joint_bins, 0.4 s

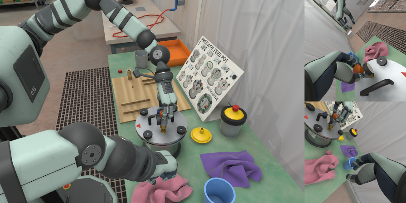R joints 151 70 27 118 42 -3 -71, 469 -313 259, 0 0 -100, 91 42 0, 22, tips 13 22 105, 20 56 105, 5 56 105, -8 34 56. L joints 120 0 32 79 -9 -30 -57, 526 -68 235, -7 -2 -100, -20 98 -1, 18, tips 12 -21 104, 20 -52 106, 4 -52 105, -8 -36 47. Torso joints 811. Camera 427 -577 719, 9 77 -63, 99 -14 -3

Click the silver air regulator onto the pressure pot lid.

128 128 128 128 128 128 128 70 128 128 128 128 128 128 128 128 128 128 128 128 123 127 126 127 127 131 126 11 128 128 128 128 128 128 128 128 128 128 128 128 128
